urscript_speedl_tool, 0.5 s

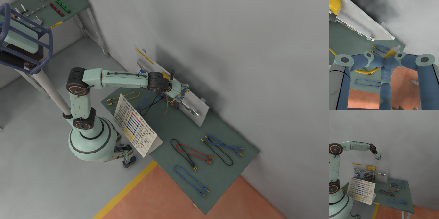R 84 974 563, 57 79 22, 68 -30 -67, 1, tips 0 -7 134, 6 4 130, -7 8 134. Base. Camera 2278, -2 90 43, 100 2 0

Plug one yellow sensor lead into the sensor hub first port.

speedl(in_tool([-0.116, -0.110, 0.163, 0.07, -0.01, 0.01]), a=5)
rq_move(255)
set_thumb([0.000, 0.000, 0.000])
set_index([0.000, 0.000, 0.000])
set_middle([0.000, 0.000, 0.000])
set_base([0.000, 0.000, 0.000])
